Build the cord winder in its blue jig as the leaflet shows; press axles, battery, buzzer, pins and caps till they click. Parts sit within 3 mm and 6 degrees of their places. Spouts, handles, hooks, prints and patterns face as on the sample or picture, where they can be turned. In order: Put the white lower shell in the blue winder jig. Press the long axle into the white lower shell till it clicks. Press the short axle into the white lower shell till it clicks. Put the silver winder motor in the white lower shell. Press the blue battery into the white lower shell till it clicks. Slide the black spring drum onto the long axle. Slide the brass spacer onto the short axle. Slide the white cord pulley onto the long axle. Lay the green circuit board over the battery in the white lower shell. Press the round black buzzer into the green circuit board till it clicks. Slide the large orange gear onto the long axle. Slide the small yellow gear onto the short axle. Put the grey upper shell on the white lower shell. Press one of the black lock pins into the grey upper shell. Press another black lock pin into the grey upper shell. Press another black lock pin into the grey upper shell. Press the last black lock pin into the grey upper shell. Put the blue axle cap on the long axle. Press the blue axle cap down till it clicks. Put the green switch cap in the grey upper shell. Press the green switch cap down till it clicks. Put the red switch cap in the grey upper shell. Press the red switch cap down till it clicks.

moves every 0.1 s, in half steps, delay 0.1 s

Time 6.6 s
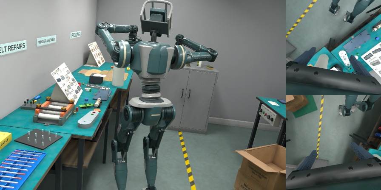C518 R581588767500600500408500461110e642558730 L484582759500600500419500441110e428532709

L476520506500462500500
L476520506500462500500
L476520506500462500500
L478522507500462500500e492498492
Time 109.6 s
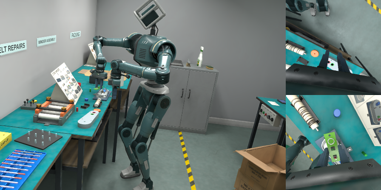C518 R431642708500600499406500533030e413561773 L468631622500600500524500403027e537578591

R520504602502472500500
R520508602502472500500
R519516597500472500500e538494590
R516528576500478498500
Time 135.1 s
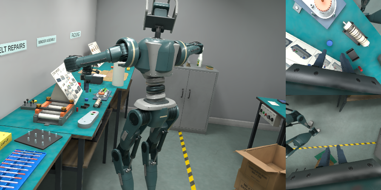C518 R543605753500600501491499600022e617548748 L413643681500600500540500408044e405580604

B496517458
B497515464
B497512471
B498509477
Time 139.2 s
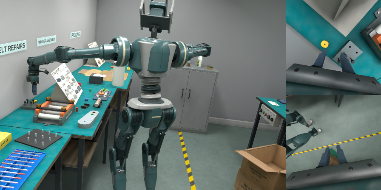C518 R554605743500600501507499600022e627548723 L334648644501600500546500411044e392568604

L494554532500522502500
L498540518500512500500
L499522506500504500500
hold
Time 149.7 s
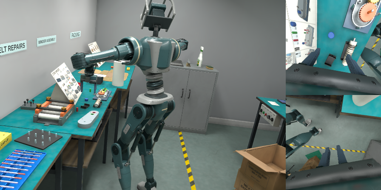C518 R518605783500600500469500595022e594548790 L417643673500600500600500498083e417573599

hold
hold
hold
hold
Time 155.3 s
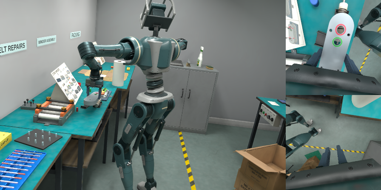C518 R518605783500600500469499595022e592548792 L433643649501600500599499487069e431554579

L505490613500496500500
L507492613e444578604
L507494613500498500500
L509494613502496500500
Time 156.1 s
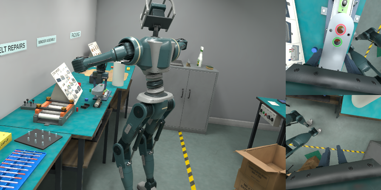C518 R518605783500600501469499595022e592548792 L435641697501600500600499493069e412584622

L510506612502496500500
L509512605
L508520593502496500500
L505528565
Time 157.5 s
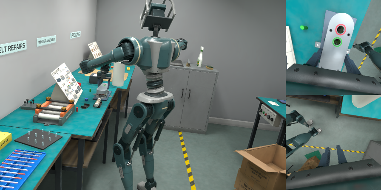C518 R518605783500600500469500595022e592548792 L438648727500600500600500496069e416592655

L500510500
L500512500
L500512500
L500510500
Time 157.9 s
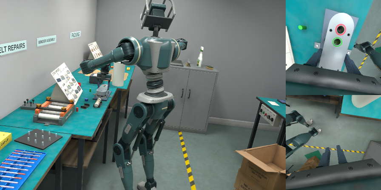C518 R518605783500600500469500595022e592548792 L437651727500600500600500496069e417593655

L500510500
L500510500
L500512500
L500512500
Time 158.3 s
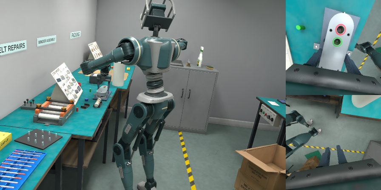C518 R518605783500600500469500595022e592548792 L437653728500600500600500496069e417594655

hold
hold
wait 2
L500500500500500500510
L500500500500500500508
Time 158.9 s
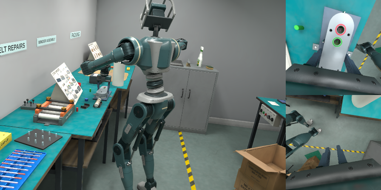C518 R518605783500600500469499595022e592548792 L438654728500600500600500496069e418594655

hold
hold
L500496500
L500478500
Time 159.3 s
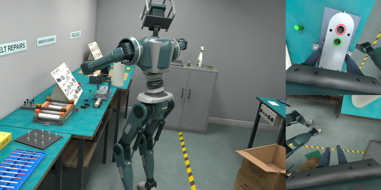C518 R518605783500600500469500595022e592548792 L438654728501600500600499496077e418594655

L498460500500500500460
L493450488500502500460
L482450471500506500460
L466452446500510500468
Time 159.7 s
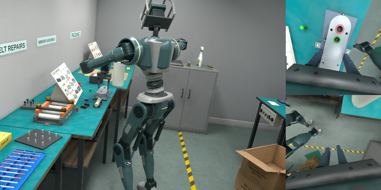C518 R518605783500600500469500595022e592548792 L437647727500600500600500496059e416592654

L454452427500514500500
L447454415500516500500
L445456412500516500500
L446462417500516500500
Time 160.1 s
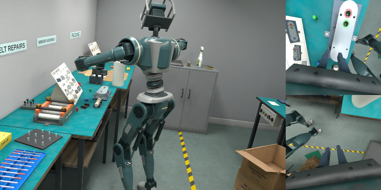C518 R518605783500600500469500595022e592548792 L428637712500600501599500486027e411585639

L453468423498516500500
L463482441498512500500
L475496461498508500500
L488502481
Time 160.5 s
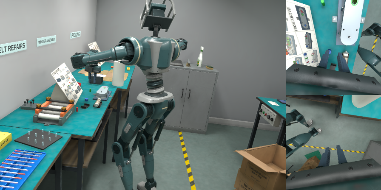C518 R518605783500600500469500595022e592548792 L418631697500600501597500476027e410578621

hold
hold
hold
B498502496
B494507486
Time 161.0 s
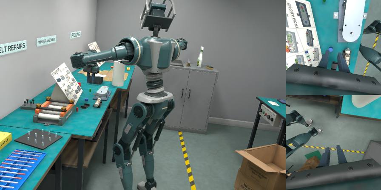C518 R518605783500600500469500595022e592548792 L417631694500600500597500474027e410577619

B487515470
B481523455
B476529444
B473533436
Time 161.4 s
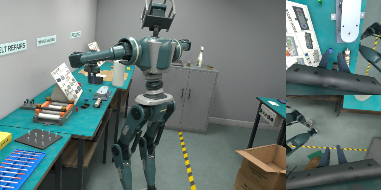C518 R526605777500600500476500597022e601548779 L419631696500600500594500467027e406577621

B472535432
B472534433
B474532438
B478527447
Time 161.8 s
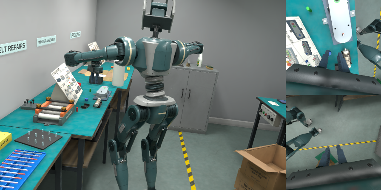C518 R545605757500600501495499600022e619548745 L424631698500600500586500449027e397577628

B483521458
B489513473
B496505489
hold
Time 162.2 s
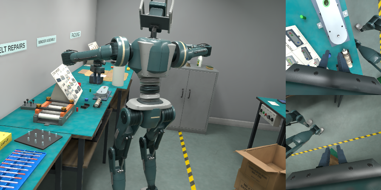C518 R555605742500600501508499600022e627548721 L427631699500600500579500438027e392577633

hold
hold
hold
hold
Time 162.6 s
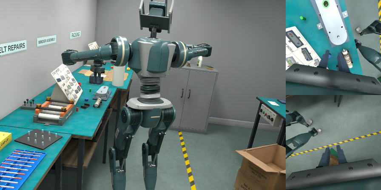C518 R555605742500600500508500600022e627548721 L428631700500600500579500438027e392577633

hold
L484490490500502500500
L463478476500506500500
L441466463500508500500
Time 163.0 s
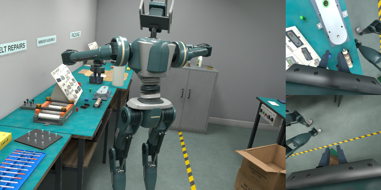C518 R555605742500600500508500600022e627548721 L427630699500600500578500438027e392576632

L429460454500510500500
L420454449500510500500
L418452449500512500500
L416452448500512500500
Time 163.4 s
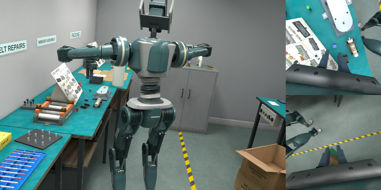C518 R555605742500600500508500600022e627548721 L412622690500600500574500433027e389569618

L416454446500512500500
L417456445500512500500
L416456446500512500500
L414458446498512500500
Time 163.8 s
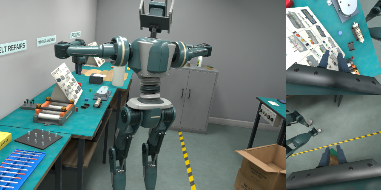C518 R555605742500600500508500600022e627548721 L395612679500600501568500426027e391561603

L415460444498512500500
L415464442500512500500
L414468440500512502500
L414478438500514502500
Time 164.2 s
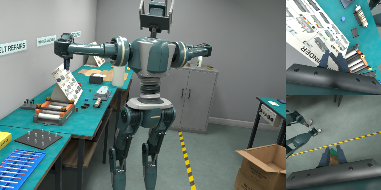C518 R555605742500600500508500600022e627548721 L376604667501600500561500421027e393555593

L415488436500514500500
L415502434500514500500
L418518432500514502500
L427538430500516502500
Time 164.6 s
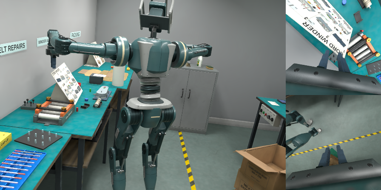C518 R555605742500600500508500600022e627548721 L358601653501600501553500415027e396552588

L434552432500514502500
L444566437500512500500
L451576441500512500500
L456582444500512502500
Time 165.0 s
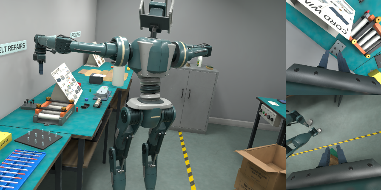C518 R555605742500600501508500600022e628548721 L344611639501600501544500410027e397551585

L461586447500512502500
L465588448500510500500
L467590451500510500500
L472588456500508502500
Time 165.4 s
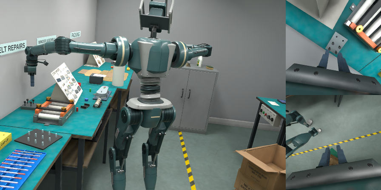C518 R555605742500600500508500600022e628548721 L336630627501600500536500407027e396553587

L478582464500508502500
L485564476
L493546488
L497524497
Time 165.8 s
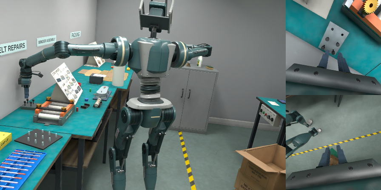C518 R555605742500600501508500600022e628548721 L331647619501600500531500405027e394559593

hold
hold
hold
hold
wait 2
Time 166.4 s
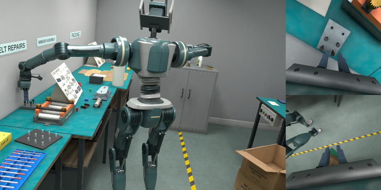C518 R555605742500600500508500600022e627548721 L331650619500600500531500405027e393561594

L500498502
hold
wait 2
L497510497
L493518496
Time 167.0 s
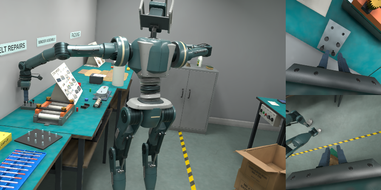C518 R555605742500600501508500600022e627548721 L330650619500600500531500405027e393560594

L493522496
L497520497
L500514500
hold
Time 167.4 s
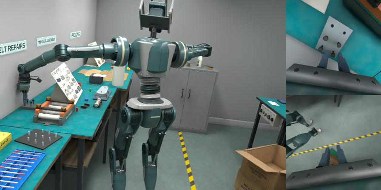C518 R555605742500600500508500600022e627548721 L329654618500600500531500405027e393563597

hold
L500498500500502500481
hold
L500500500500500500500
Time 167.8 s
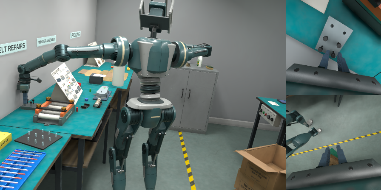C518 R555605742500600501508500600022e627548721 L329654618500600500531500405020e392564597

hold
hold
hold
L500500500500500500496
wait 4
L500476500
L500452500
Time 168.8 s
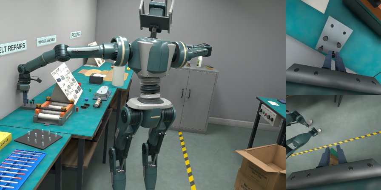C518 R555605742500600500508500600022e627548721 L329654618500600500531500405012e392564597

L500434500
L501432502
L504434509
L512434519
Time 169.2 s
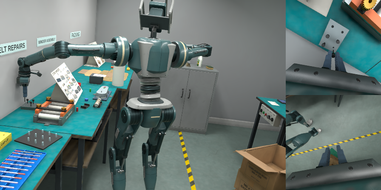C518 R555605742500600501508500600022e627548721 L329642619500600500531500405012e394558592

L523424532500498500500
Re500500502 L532414545e513484474
L538412555500498498500
L539414561500496498500
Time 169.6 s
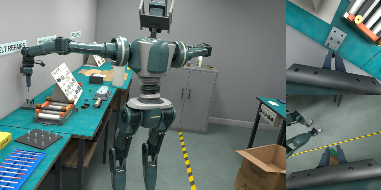C518 R555605742500600501508500600022e627548721 L334626625500600500532500405012e396553587

L542416562
L544418562500498500500
L548422565500496500500
L553428569
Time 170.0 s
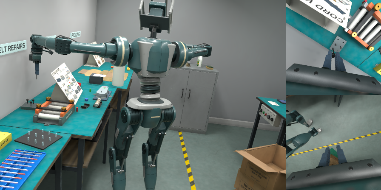C518 R555605742500600500508500600022e627548721 L342607638500600500534500406012e397552586

L560440573500496498500
L566452576
L574470578500496500500
L579486579500496500500
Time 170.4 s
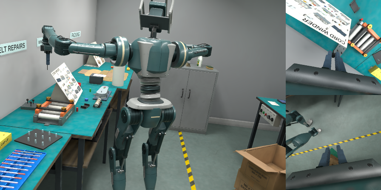C518 R555605742500600501508499600022e627548721 L355594653500600500536500407012e395554591

L582504576500496498500
L583518574
L582532570500496498500
L582540568e488514542
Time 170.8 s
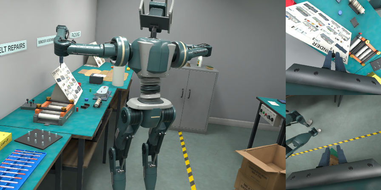C518 R555605742500600501508499600022e627548721 L372594669500600500539500408012e392557599

L581546565500496500500
L579548565
L577554562500498498500
L578554560500496498500
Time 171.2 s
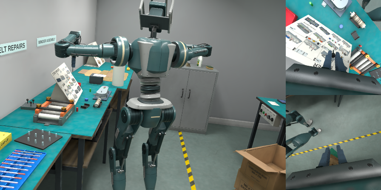C518 R555605742500600501508499600022e627548721 L389603683500600500541500409012e389561609

L578556560
L578558560500498500500
L578558558500498500500
L576560558502496500500
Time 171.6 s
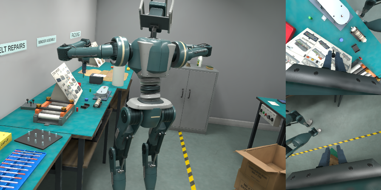C518 R555605742500600501508499600022e627548721 L406615696500600500543500410012e389569623

L574560557
L573562555500498500500
L568564552500498500500
L559566543
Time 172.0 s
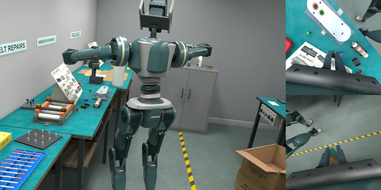C518 R555605742500600501508499600022e627548721 L422628709500600500545500411012e393577639

L540556530502498500500
L521542515
L507522506
hold
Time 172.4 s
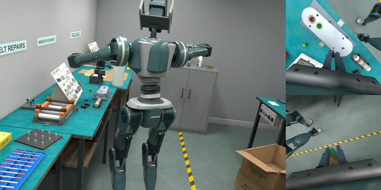C518 R555605742500600501508499600022e627548721 L431639716500600500546500411012e398584647

L500500500
hold
L500500500500500500490
L500504500
L500508500500500498500
L500512500
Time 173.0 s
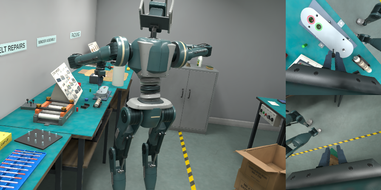C518 R555605742500600500508500600022e627548721 L431641716500600500546500411012e398584647

L500512500
L500512500
L500510500
L500510500
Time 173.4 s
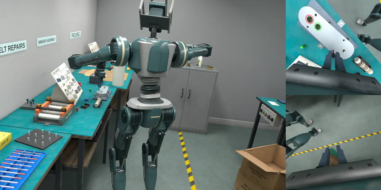C518 R555605742500600500508500600022e627548721 L431643716501600501546500411012e399585647

L500510500
L500512500
L500512500
L500514498
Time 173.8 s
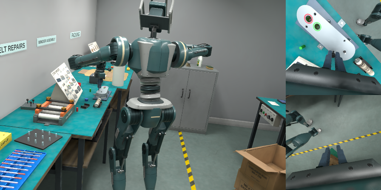C518 R555605742500600501508499600022e627548721 L431645716501600501546500411012e399586647

L500514500
L500516500
L500516500
L500518500
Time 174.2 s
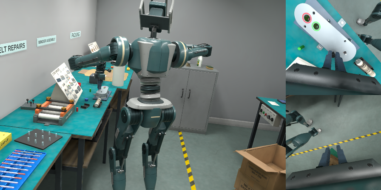C518 R555605742500600501508499600022e627548721 L431647716501600501546500411012e399587647

L500520500
L500524498
L500522498
L500522498
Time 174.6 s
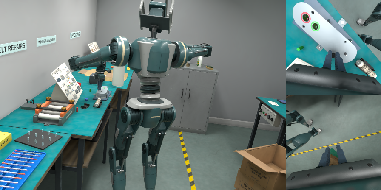C518 R555605742500600501508499600022e627548721 L431649716501600501546500411012e400587647

L500522498498500500500
hold
hold
hold
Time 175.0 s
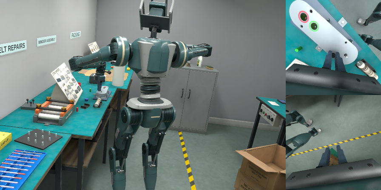C518 R555605742500600501508499600022e627548721 L431651716501600500546500411012e400588647

L500506500
L500500502500500500510
hold
hold
L500498500
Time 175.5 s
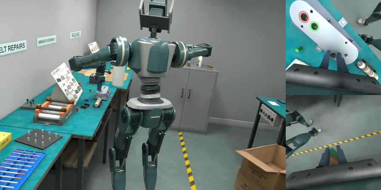C518 R555605742500600500508500600022e627548721 L431651716501600500546500411022e400588647

L500496500
L500480500
L497464497500500500506
L486452490
